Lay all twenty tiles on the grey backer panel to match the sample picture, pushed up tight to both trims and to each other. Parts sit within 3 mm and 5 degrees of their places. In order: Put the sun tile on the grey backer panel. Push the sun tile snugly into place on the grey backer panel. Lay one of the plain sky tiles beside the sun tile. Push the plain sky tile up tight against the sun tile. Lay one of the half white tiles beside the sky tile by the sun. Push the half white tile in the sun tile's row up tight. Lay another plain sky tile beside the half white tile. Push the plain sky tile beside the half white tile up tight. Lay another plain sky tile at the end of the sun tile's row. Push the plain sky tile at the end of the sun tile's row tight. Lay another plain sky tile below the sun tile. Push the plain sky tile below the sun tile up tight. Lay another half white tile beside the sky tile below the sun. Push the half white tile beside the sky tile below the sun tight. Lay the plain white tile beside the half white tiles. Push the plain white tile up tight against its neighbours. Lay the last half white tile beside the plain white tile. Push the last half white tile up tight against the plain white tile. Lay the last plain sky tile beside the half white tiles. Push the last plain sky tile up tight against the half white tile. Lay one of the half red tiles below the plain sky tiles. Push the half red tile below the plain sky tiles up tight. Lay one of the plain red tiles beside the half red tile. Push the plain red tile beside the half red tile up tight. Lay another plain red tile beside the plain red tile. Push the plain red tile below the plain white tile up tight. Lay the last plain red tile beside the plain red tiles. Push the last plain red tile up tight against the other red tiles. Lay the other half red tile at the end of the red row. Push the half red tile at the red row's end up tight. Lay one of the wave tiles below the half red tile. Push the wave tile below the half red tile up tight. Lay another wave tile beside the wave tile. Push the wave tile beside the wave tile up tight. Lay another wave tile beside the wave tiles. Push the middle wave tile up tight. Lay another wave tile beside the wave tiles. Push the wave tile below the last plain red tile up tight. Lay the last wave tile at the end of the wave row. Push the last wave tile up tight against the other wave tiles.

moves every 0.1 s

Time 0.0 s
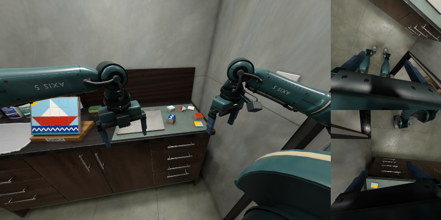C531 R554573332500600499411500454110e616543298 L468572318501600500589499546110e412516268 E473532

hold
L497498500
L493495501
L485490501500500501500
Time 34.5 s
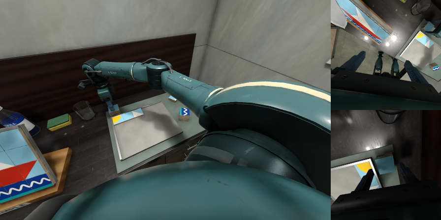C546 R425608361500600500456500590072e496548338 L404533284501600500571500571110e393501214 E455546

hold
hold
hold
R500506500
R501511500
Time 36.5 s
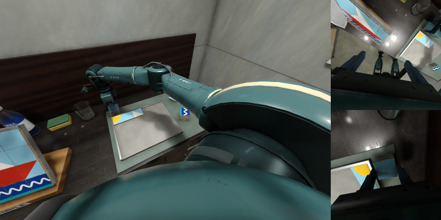C546 R427614361500600500456500590054e497551338 L404533284501600500571500571110e393501214 E455546

R525494500
R537498500500499500500
R548500499
R555500498
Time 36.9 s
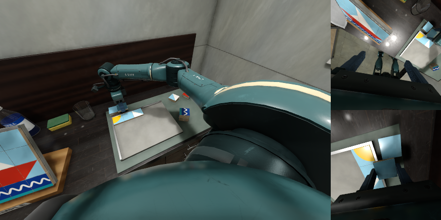C546 R442612361500600501455499589054e515550347 L404533284501600500571500571110e393501214 E455546

R557500498499499500500
R556501499
R551503499
R543505498
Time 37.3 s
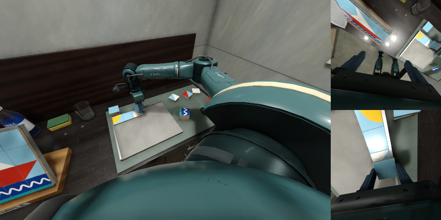C546 R466613360500600500454500589054e540550350 L404533284501600500571500571110e392501214 E455546

R530506499
R518505500
R508503500
hold
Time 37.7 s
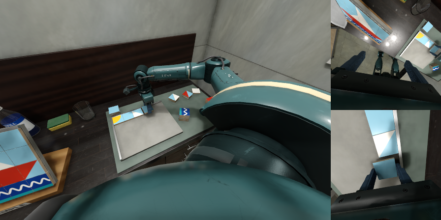C546 R476615360500600500454500589054e549550349 L404533284501600500571500571110e392501214 E455546

hold
hold
hold
R499504500
R499508500
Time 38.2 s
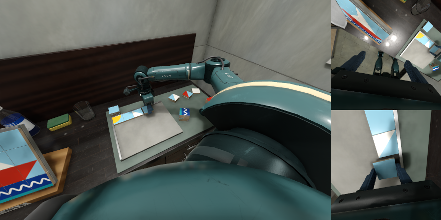C546 R475616360500600500454500589054e549550350 L404533284501600500571500571110e392501214 E455546

R499510499
R499509499
R499507499
R498505499
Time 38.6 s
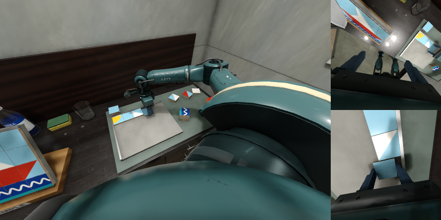C546 R475619360500600500454500589054e548552349 L404533284501600500571500571110e392501214 E455546

R497503499
R498501499500500500510
R498501500500500500507
hold
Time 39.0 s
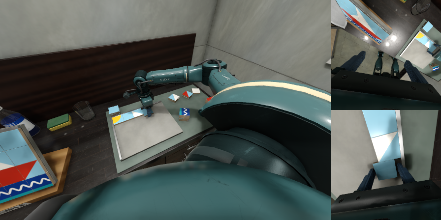C546 R474620359500600500454501589061e547552349 L404533284501600500571500571110e392501214 E455546

hold
R501499499502500501500
R500497500507500504500
R500495502511500506500
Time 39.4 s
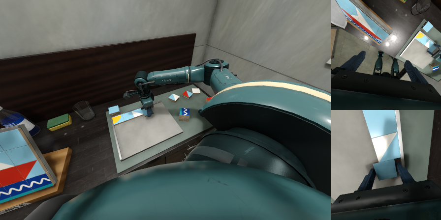C546 R474619359497600507454492589061e549552349 L404533284501600500571500571110e392501214 E455546

R499495503511499506500
R497497504509499504500
R495499506505500502500
R494500508502500501500
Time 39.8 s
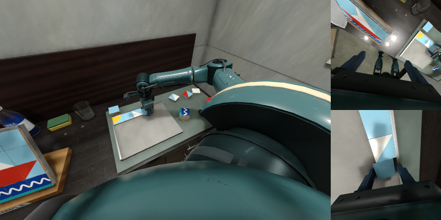C546 R473618361491598517455481587061e551551349 L404533284501600500571500571110e392501214 E455546

R495500508
R496500505
hold
hold
hold
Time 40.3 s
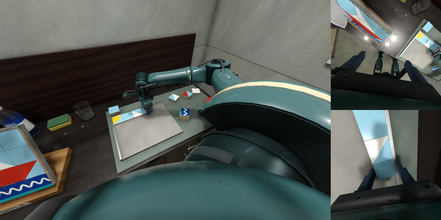C546 R471618363491598517454480587062e550552349 L404533284500600500571500571110e392501214 E455546

R501496499
R502492498500500500510
R500489498
R496487498499500499500
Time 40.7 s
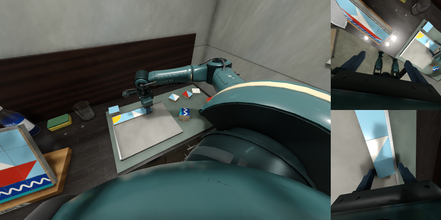C546 R472615363491598518454480587072e551550349 L404533284501600500571500571110e392501214 E455546

R485487498496501498500
R472489499494501497500
R458494498493501497500
R448498498492502496500
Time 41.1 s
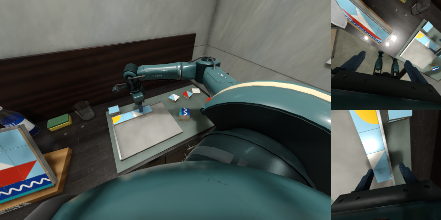C546 R460611362495599510455489589072e537550350 L404533284500600500571500571110e392501214 E455546

R443500498492503496500
R442500498494502497500
R446500499496502499500
R454500499499502500500
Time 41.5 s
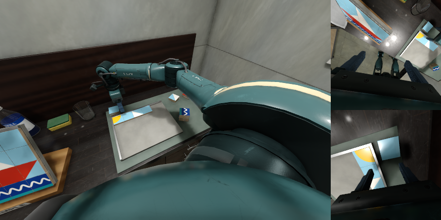C546 R435611361500600500458500591072e508551344 L404533284500600500571500571110e393501214 E455546

R468501500500501500500
R480501501
R491500502
hold
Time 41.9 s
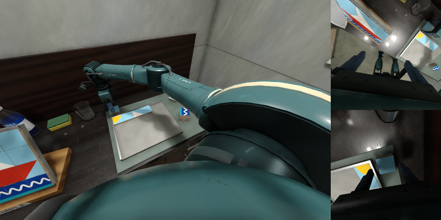C546 R425611361500600499459501591072e496550337 L404533284500600500571500571110e393501214 E455546

hold
R500500500
hold
hold
hold
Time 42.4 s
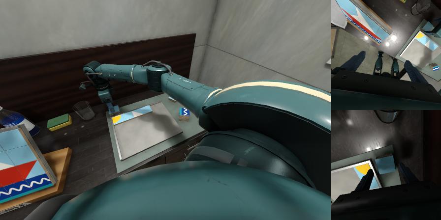C546 R425611361500600500459500591072e496550337 L404533284501600500571500571110e392501214 E455546

R500506500
R500511500
R500513500
R500511500
